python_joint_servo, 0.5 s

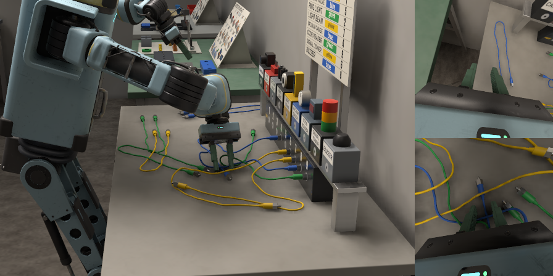R joints 87 33 -101 104 -123 106 158, 426 -248 16, 8 -56 -82, -99 -13 0, 33. L joints 114 102 -101 141 -116 65 45, 366 416 196, 57 1 -83, 2 -100 0, 33. Torso joints 487. Base. Camera 247 -1784 649, 8 94 -33, 100 -9 0
right.servo_j([1.517, 0.569, -1.770, 1.807, -2.151, 1.848, 2.758])
right.gripper.move(0.033)
left.servo_j([1.988, 1.780, -1.760, 2.456, -2.029, 1.127, 0.790])
left.gripper.move(0.033)
torso.move(0.487)
base.move(0.000, 0.000, 0.000)

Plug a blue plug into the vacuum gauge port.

right.servo_j([1.524, 0.648, -1.777, 1.827, -2.175, 1.814, 2.708])
